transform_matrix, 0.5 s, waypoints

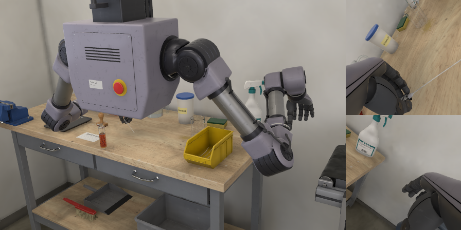R 486 -386 210, 0 0 -100, 100 0 0, 96, tips 15 -12 123, 26 105 124, 5 106 125, -16 106 122, -40 102 103. L 490 427 87, 8 17 -98, -85 52 3, 11, tips 15 -36 124, 22 -62 126, 5 -61 126, -12 -56 122, -30 -56 109. Base. Camera -822 -680 718, 80 50 -34, 52 -85 -4
right matrix: 0.000 1.000 0.000 0.486 1.000 0.000 0.000 -0.386 0.000 0.000 -1.000 0.210; gripper: 0.096; thumb: 0.015 -0.012 0.123; index: 0.026 0.105 0.124; middle: 0.005 0.106 0.125; ring: -0.016 0.106 0.122; little: -0.040 0.102 0.103
left matrix: -0.517 -0.852 0.076 0.490 -0.835 0.522 0.174 0.427 -0.188 0.026 -0.982 0.087; gripper: 0.011; thumb: 0.015 -0.036 0.124; index: 0.022 -0.062 0.126; middle: 0.005 -0.061 0.126; ring: -0.012 -0.056 0.122; little: -0.030 -0.056 0.109
base: 0.000 0.000 0.000

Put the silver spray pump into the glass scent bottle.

left matrix: -0.426 -0.879 0.217 0.502 -0.736 0.475 0.482 0.459 -0.527 0.046 -0.849 0.158; gripper: 0.000; thumb: 0.017 -0.051 0.119; index: 0.021 -0.052 0.123; middle: 0.005 -0.055 0.123
